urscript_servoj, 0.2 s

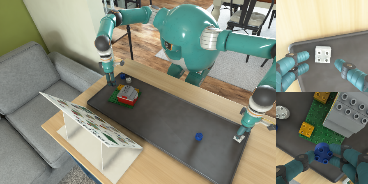R joints 135 33 -88 56 109 -91 -3, 614 -1 115, 0 2 -100, 57 82 2, 21, tips 0 -19 145, 12 20 146, -12 19 146. L joints 133 126 -107 94 -81 89 -5, 360 614 59, -1 1 -100, 100 2 -1, 43, tips 0 31 145, 12 -30 146, -12 -30 146. Torso joints 337. Base. Camera 921 679 775, -39 -57 -72, -77 63 -8
servoj([2.3577, 0.5719, -1.5343, 0.9789, 1.9073, -1.5903, -0.0591]) # right
rq_move(212) # right
set_thumb([0.000, -0.019, 0.145]) # right
set_index([0.012, 0.020, 0.146]) # right
set_middle([-0.012, 0.019, 0.146]) # right
servoj([2.3275, 2.2059, -1.8691, 1.6422, -1.4052, 1.5478, -0.0888]) # left
rq_move(167) # left
set_thumb([0.000, 0.031, 0.145]) # left
set_index([0.012, -0.030, 0.146]) # left
set_middle([-0.012, -0.030, 0.146]) # left
set_torso([0.337])
set_base([0.000, 0.000, 0.0000])

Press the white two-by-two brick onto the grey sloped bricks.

servoj([2.3204, 0.5372, -1.5419, 0.9105, 1.8752, -1.5627, -0.0776]) # right
rq_move(242) # right
set_thumb([0.000, 0.012, 0.128]) # right
set_index([0.012, -0.007, 0.135]) # right
set_middle([-0.012, -0.007, 0.134]) # right
rq_move(166) # left
set_base([0.000, 0.000, -0.0003])
